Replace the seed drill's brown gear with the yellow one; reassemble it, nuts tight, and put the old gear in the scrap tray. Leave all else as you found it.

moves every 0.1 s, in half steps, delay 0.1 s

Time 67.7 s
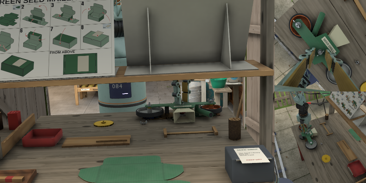C512 R547606706500600500425500434041e527411742

hold
R500500500500498500460
hold
hold
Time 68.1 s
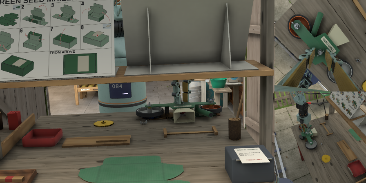C512 R547606706500600500424500435039e527411742

hold
hold
hold
hold
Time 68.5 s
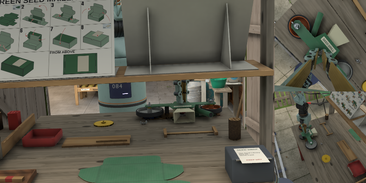C512 R547606706500600500424500435015e527411742

R500500502500476500500
R500500502500442500500
R500500502500424500500
R500500500500420500500
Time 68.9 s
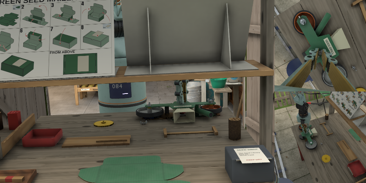C512 R548606706500600500446500416015e527411742

R500500500500418500500
R500500500500420500500
R500500500500420500500
R500500500500420500500
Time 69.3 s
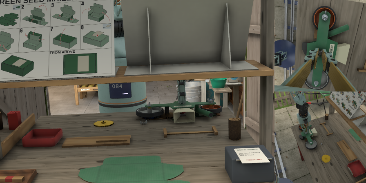C512 R548606706500600500505500400015e527411742

R500500500500420500500
R500500500500420502500
R500500500500420500500
R500500500500420500500
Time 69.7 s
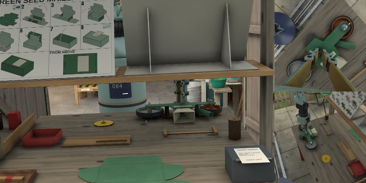C512 R548606706500600500562500422015e527411742

R500500500500420500500
R500500498498420502500
R500500498500420500500
R500500498502420500500
